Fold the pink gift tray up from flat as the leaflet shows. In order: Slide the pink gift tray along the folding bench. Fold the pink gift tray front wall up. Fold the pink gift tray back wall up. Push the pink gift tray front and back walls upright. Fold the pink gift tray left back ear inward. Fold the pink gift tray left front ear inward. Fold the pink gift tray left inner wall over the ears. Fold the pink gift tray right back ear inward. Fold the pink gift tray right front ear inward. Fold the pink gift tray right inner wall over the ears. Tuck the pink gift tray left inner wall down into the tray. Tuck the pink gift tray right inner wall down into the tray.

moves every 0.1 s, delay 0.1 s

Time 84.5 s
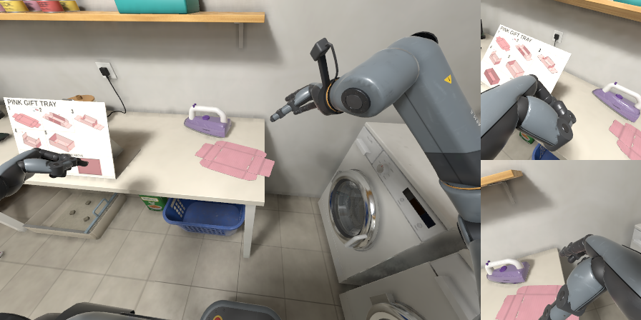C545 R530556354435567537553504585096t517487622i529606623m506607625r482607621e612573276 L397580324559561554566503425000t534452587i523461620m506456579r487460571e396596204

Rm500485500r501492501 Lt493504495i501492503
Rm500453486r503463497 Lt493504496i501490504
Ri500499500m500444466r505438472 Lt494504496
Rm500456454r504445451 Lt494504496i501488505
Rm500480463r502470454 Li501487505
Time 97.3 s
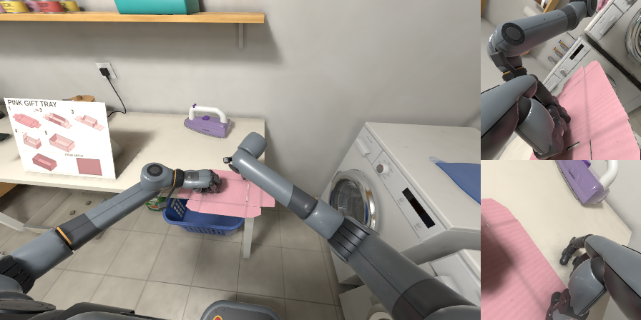C545 R502636367503599488476512596029t517515608i527577608m506544575r487540567e567603285 L478632342545586525412547496000t524457581i524452624m506456575r487460567e388595260

hold
R500503494
R499502489499501500500
R499502487
R498502488
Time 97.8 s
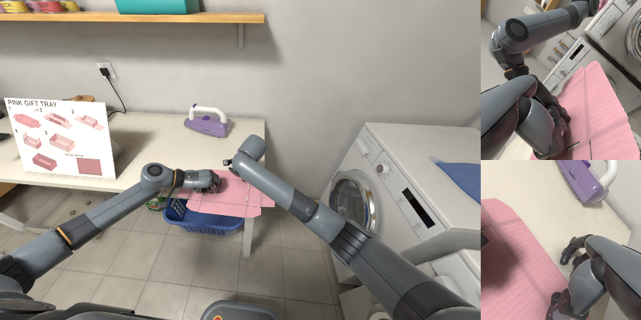C545 R501636365502599489476511597029t517515608i527577609m506544575r487540567e568604283 L478632342545586525412547496000t524457581i524452624m506456575r487460567e389595260

R499503489 Li500502499
R499503491i500500501
R498503493 L500506499500501501500i500501499
R498502495497499499500i500496501 Li500500499
R497497496491499498500i499494500
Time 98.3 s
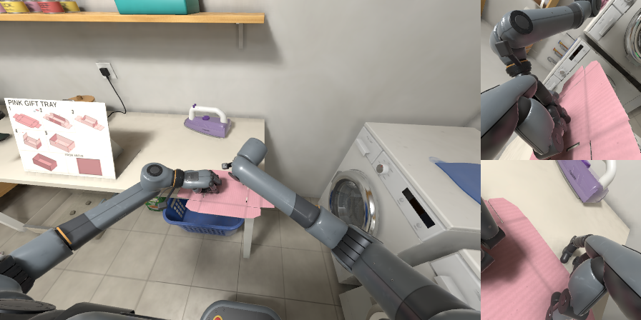C545 R501636361502599489477511597031t517515608i527582609m506544575r487540567e569606281 L478632342545586525412547497000t524457581i523453624m506456575r487460567e388595260

R497492497484499496500e487482520 Li500499500
R496488497480499495500i499492499e488471527 L499506501i500498500
R496485497480499496500i499492498e490466528
R496485495484499497500i499491498e494471521 Li500498500
R499486495491500498500i500500499e498482512 Li500498500
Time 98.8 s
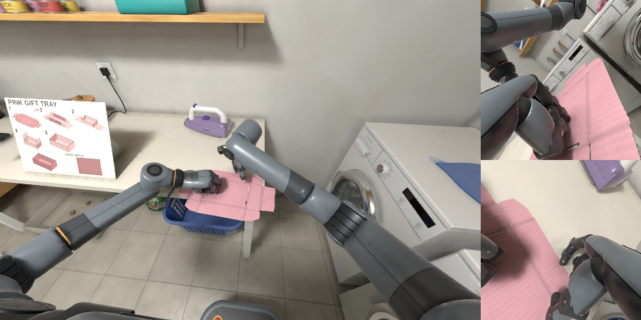C545 R500630359509592461479540589028t517515608i527575609m506544575r487540567e564595291 L478632342545586524412547497000t524457581i524452624m506456575r487460567e388595260

R500487491496500499500i500503500 Li500498500
R499487485
R498491480501500500500 Li500498500
R498497478503500501500 Li500497500
R498506479505500501500
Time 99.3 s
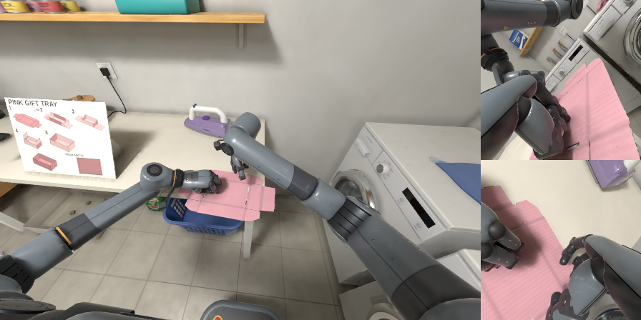C545 R500624350510590458479543588029t517515608i527577609m506544575r487540567e566593293 L478632342545586524412547497000t524457581i524451624m506456575r487460567e389595261

R498512481507500501500
R499513486506500501500 Li500497501
R499508492506500502500
R500493500511500503500
R500479505516500504500 Li500498500
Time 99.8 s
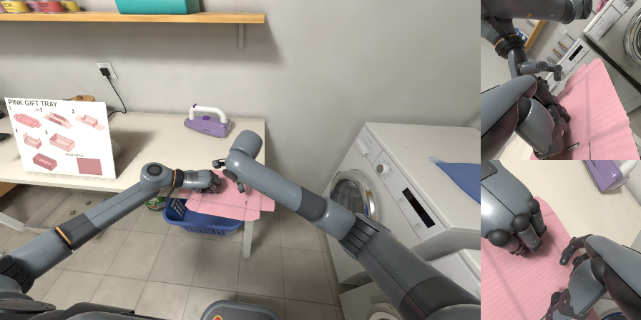C545 R499628343507595470478531593029t517515608i527577609m506544575r487540567e573600286 L478632342545586524412547497000t524456581i524451625m506456575r487460567e389595261

R497479497520503504500
R490487483523506503500
R485494468525508503500 Li500497500
R482498459526508504500
R486505457526508503500
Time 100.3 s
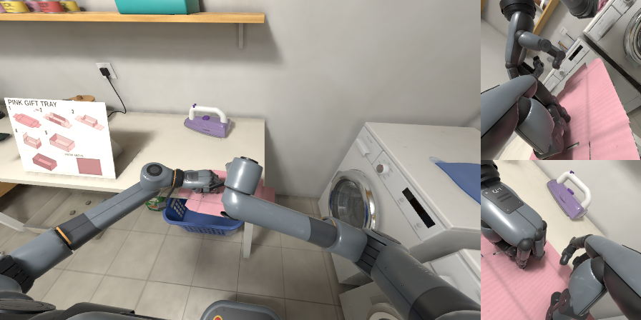C545 R494619335499599512486488598029t517515608i527577609m506544575r487540567e578605279 L478632342545586524412547497000t524456581i524451624m506456575r487460567e389595260

R492512459525509502500 L501505501499500501500
R495519465525509501500 L502505502497502504500
R497525472524508501500 L502505503494504508500i500497501
R498532482521505500500 L503505503491505511500i500496501
R499536493516501500500e502504493 L503505503489505512500
